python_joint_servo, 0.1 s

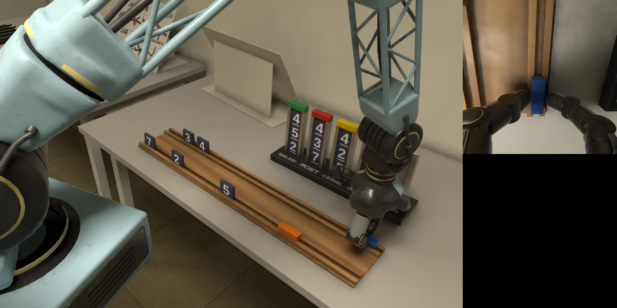R joints 42 49 4 110 -1 16 -19, 571 -388 42, 11 -3 -99, 94 -32 11, 20, tips 0 -25 175, 30 122 160, 0 18 176, -30 123 159. Torso joints 546. Camera -118 -383 678, 74 36 -56, 43 -90 0
arm.servo_j([0.726, 0.857, 0.071, 1.913, -0.022, 0.271, -0.339])
arm.gripper.move(0.020)
arm.move_thumb(0.000, -0.025, 0.175)
arm.move_index(0.030, 0.122, 0.160)
arm.move_middle(0.000, 0.018, 0.176)
arm.move_ring(-0.030, 0.123, 0.159)
torso.move(0.546)

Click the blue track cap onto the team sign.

arm.servo_j([0.726, 0.865, 0.070, 1.914, -0.022, 0.260, -0.339])
arm.move_thumb(0.000, -0.022, 0.176)
arm.move_index(0.030, 0.125, 0.157)
arm.move_middle(0.000, 0.019, 0.179)
arm.move_ring(-0.030, 0.124, 0.157)
